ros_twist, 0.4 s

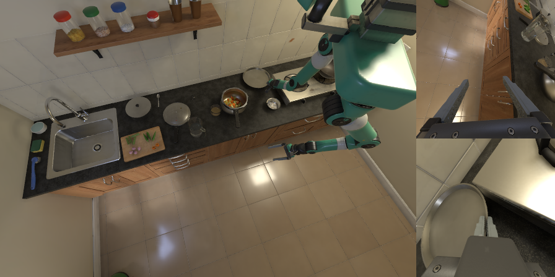R 130 -539 206, 16 -68 -72, -80 34 -49, 5. L 58 204 318, 65 6 -76, 59 -67 45, 80. Base. Camera 398 673 1389, 10 -40 -91, -97 -25 0

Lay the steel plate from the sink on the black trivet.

right_twist: {linear: {x: 0.000, y: -0.001, z: -0.002}, angular: {x: 0.02, y: 0.03, z: 0.00}}
right_gripper: {position: 0.024}
left_twist: {linear: {x: 0.000, y: 0.000, z: 0.000}, angular: {x: 0.00, y: 0.00, z: 0.00}}
left_gripper: {position: 0.080}
cmd_vel: {linear: {x: 0.000, y: 0.000}, angular: {z: 0.000}}
